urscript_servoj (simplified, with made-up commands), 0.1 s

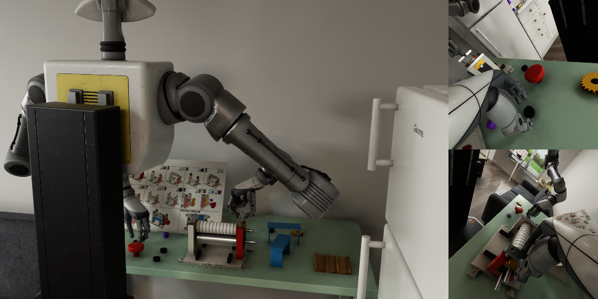R joints 12 50 -27 122 82 -77 -56, 432 -231 153, 1 4 -100, -18 98 3, 6, tips 17 35 122, 19 66 123, 7 48 68, -11 46 60. L joints 17 48 -54 114 74 -60 -61, 379 165 33, -1 -3 -100, 31 95 -3, 39, tips 14 -23 134, 25 -79 135, 7 -79 135, -11 -44 72. Torso joints 924. Base. Camera -945 -721 707, 91 37 -21, 38 -93 1
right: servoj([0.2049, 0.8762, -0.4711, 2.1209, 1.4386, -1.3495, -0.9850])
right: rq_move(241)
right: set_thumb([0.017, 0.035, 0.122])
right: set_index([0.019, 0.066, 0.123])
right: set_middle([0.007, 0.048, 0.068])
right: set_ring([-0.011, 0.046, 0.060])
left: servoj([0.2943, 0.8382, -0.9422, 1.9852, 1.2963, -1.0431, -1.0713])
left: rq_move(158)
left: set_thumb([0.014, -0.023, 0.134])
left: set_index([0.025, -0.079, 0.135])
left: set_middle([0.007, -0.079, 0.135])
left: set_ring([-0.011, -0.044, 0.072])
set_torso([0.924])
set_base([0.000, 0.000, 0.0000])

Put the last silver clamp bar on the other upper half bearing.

right: servoj([0.1684, 0.8801, -0.4595, 2.1539, 1.3910, -1.3068, -1.0043])
right: rq_move(255)
right: set_thumb([0.018, 0.045, 0.118])
right: set_index([0.020, 0.057, 0.119])
left: servoj([0.2935, 0.8387, -0.9423, 1.9865, 1.2953, -1.0428, -1.0705])
left: rq_move(157)
